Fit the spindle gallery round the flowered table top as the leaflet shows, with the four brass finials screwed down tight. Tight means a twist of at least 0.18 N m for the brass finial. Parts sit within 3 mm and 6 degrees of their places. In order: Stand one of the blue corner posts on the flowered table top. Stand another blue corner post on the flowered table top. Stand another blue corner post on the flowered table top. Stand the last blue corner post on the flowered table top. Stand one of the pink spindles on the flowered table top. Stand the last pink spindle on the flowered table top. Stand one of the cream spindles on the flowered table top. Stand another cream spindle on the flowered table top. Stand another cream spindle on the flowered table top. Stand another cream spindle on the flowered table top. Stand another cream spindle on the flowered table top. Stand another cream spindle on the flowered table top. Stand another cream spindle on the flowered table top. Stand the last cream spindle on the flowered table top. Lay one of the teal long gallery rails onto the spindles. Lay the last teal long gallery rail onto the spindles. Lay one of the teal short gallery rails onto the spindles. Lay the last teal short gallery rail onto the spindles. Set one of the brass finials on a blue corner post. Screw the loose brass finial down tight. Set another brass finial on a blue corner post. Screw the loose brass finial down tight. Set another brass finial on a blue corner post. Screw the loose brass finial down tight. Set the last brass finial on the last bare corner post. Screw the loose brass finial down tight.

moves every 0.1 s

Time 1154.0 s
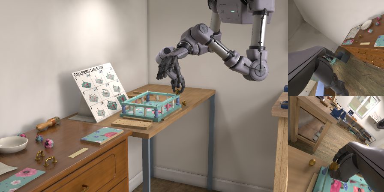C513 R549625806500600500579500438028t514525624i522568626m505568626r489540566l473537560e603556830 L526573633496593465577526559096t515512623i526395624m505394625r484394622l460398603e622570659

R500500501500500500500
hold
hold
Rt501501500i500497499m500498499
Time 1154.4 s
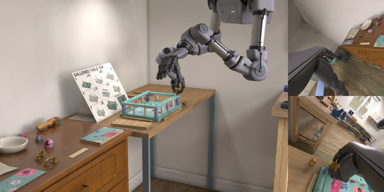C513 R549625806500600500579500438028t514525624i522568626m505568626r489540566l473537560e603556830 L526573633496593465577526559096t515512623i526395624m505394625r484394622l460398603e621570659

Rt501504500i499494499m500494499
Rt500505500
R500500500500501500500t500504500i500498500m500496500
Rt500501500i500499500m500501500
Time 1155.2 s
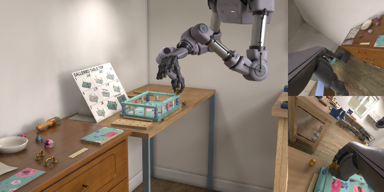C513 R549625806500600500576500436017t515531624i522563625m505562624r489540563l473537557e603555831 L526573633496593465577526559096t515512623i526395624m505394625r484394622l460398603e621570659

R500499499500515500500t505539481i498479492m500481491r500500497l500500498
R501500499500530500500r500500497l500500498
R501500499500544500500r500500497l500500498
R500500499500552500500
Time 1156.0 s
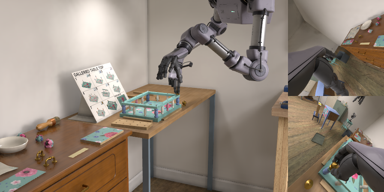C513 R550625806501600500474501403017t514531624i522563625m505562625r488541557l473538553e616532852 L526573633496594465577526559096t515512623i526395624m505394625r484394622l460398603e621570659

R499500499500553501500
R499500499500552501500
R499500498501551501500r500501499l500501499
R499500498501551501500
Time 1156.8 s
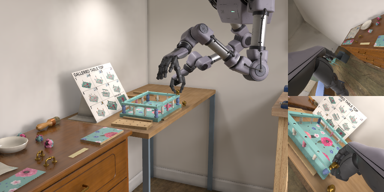C513 R549625806500600499403501526017t514531624i522563625m505562625r488543556l472540551e648549816 L526573633496593465577526559096t515512623i526395624m505394625r484394622l460398603e622570659

R498500499501554500500
R498500500501555500500
R498500500501554500500
R498500500501554499500
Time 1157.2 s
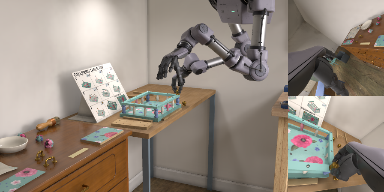C513 R549625806499600499448501585017t514531624i522563625m505562625r488543556l472540551e644559793 L526573633496593465577526559096t515512623i526395624m505394625r484394622l460398603e622570659

R498500500501554499500
R498500500501548499500
R499499500501538499500
R499499500501527499500
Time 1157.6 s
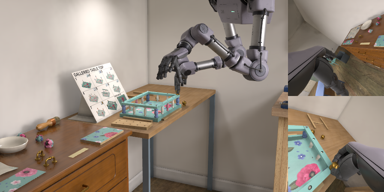C513 R549625806499600499502501600017t514531624i522563625m505562625r488543556l472540551e630566784 L526573633496593465577526559096t515512623i526395624m505394625r484394622l460398603e622570659

R499500500501519499500
R499500500501516499500
R499500500500515499500
R499500500500515499500
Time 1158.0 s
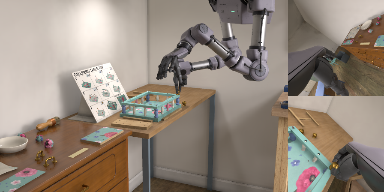C513 R549625806500600500526500597017t514531624i522563625m505562625r488543556l472540551e624568784 L526573633496593465577526559096t515512623i526395624m505394625r484394622l460398603e621570659

R499499500500515500500
R499499501500515500500
R499500501500514499500
R499499500500510499500t509539480i498479491
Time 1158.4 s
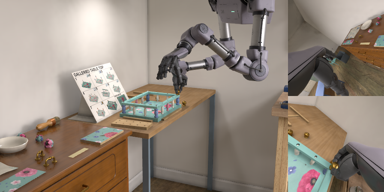C513 R549625806500600500545500589017t514531624i522562625m505562625r488543556l472540551e619569785 L526573633496593465577526559096t515512623i526395624m505394625r484394622l460398603e622570659

hold
hold
hold
Rt506534484i498482493m500484492
R499500501500499500500t502515495i499492497m500493497
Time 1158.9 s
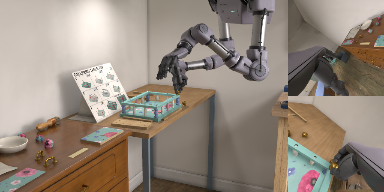C513 R549625806500600500549500587017t516531624i522563625m505562625r488543556l472540551e618570785 L526573633496593465577526559096t515512623i526395624m505394625r484394622l460398603e621570659

Rt500499500i500501500m500500501
R499499500500498500500m500501500
R498499500501497499500i500501500
R499500500501494499500t500501500i500501500m500501500
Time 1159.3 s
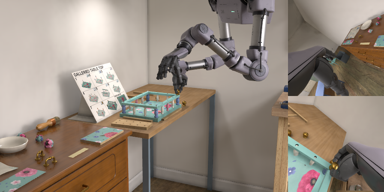C513 R549625806500600500547500588022t515528624i522565625m505563625r488543556l472540551e618570785 L526573633496593465577526559096t515512623i526395624m505394625r484394622l460398603e621570659

R499500500500485500500t500499500i500502500m500502500
R499500500500475500500t500495500i500505500m500505500r500499502l500499502
R500500499500462500500i500504500m500505499r500499505l500499504
R501500499500452500500t500498500i500502500m500503500r500498508l501498505
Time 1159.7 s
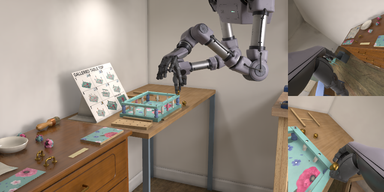C513 R548625806500600500524500597028t515525624i522568625m505567625r488542557l472539552e625568784 L526573633496593465577526559096t515512623i526395624m505394625r484394622l460398603e621570659

R502500500500446500500l500499505
R501500500500446501500t500501500i500499500m500499500r500499505l500499504
R500500500500446501500t500501500m500499500
R501500499500445501500r500500502l500500502
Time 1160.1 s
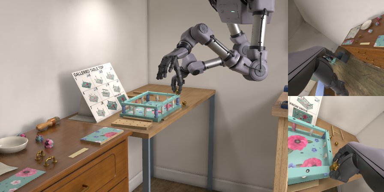C513 R549625806501600501443500582029t515525624i522568625m505569625r489540565l473538558e642560791 L526573633496593465577526559096t515512623i526395624m505394625r484394622l460398603e621570659

R502499500499446501500l500500501
R502499500499446500500
R501500501499446500500
R500500500499445501500
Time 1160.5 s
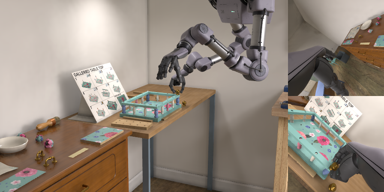C513 R549625806501600501402501521029t515525624i522568625m505568625r489540566l473538559e648550813 L526573633496593465577526559096t515512623i526395624m505394625r484394622l460398603e621570659

R501499501499445500500
R501499501499447500500
R500500501499446500500
R500500501499447500500
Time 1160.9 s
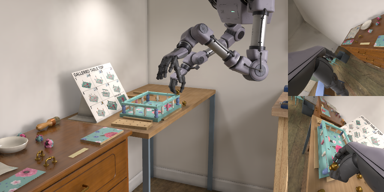C513 R549625806500600501415500448029t515525624i522568625m505568625r489540566l473538559e638538839 L526573633496593465577526559096t515512623i526395624m505394625r484394622l460398603e621570659

R500499501499447499500
R500499500499448499500
R499499500499447499500
R500499500499446499500
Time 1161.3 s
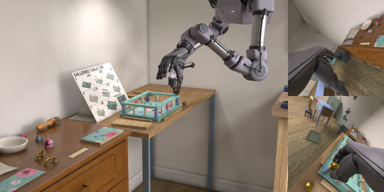C513 R549625806499600501463500407029t515525624i522568625m505568625r489540566l473538559e617532852 L526573633496593465577526559096t515512623i526395624m505394625r484394622l460398603e621570659

R500498500499446498500
R500499500500445498500
R500500500500446499500
R500500500500445499500
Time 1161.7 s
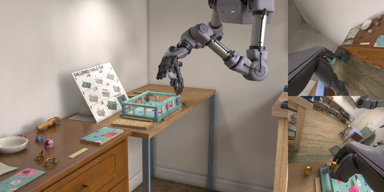C513 R549625806499600500537500407029t515525624i522568625m505568625r489540566l473538559e608545842 L526573633496593465577526559096t515512623i526395624m505394625r484394622l460398603e621570659

R500499500501454498500
R499499500501466498500
R500499500501481498500
hold
